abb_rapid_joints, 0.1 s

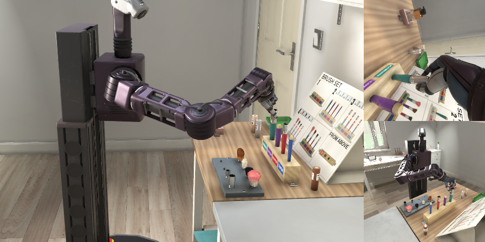R joints 76 34 -59 89 91 -65 -67, 585 -38 155, 56 13 -82, -22 98 0, 11, tips 13 22 105, 13 53 105, 6 37 55, -8 35 50, -18 34 45. Torso joints 558. Base. Camera 351 -1564 637, -5 95 -32, 100 6 1
MoveAbsJ [75.6,34.4,-59.0,88.8,90.8,-64.6,-66.8], vmax, fine, tool0;
g_MoveTo 10.6;
Set_thumb [12.6,22.2,104.6];
Set_index [12.8,53.4,105.0];
Set_middle [5.7,37.3,55.3];
Set_ring [-8.2,34.6,49.8];
Set_little [-18.0,33.7,45.1];
Set_torso [558.0];
Set_base [0.0,0.0,0.0];

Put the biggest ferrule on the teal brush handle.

MoveAbsJ [75.2,34.4,-59.0,88.7,90.7,-64.4,-67.0], vmax, fine, tool0;
g_MoveTo 0.0;
Set_thumb [13.4,29.0,103.2];
Set_index [13.6,47.9,103.5];
Set_middle [5.7,37.3,55.2];
Set_ring [-8.3,34.3,50.0];
Set_little [-17.8,33.7,45.0];
Set_base [0.0,-0.1,0.0];
